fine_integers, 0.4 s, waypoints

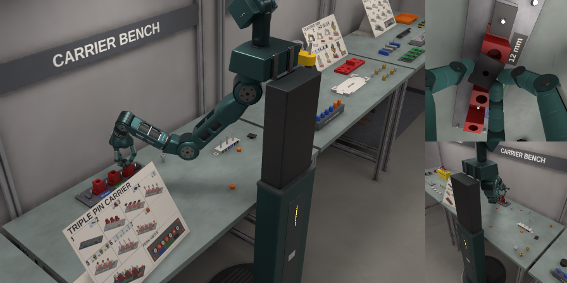R 510 280 85, 0 0 -100, -98 20 0, 23, tips 0 -38 153, 10 6 150, -9 5 152. Base. Camera -872 1222 1174, 58 -63 -52, -74 -67 -1
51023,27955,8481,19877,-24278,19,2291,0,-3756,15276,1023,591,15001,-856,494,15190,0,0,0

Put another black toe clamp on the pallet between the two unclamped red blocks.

49983,36808,8372,22482,-21950,-106,781,0,-3087,15132,1000,477,14975,-236,198,14860,-10,0,5
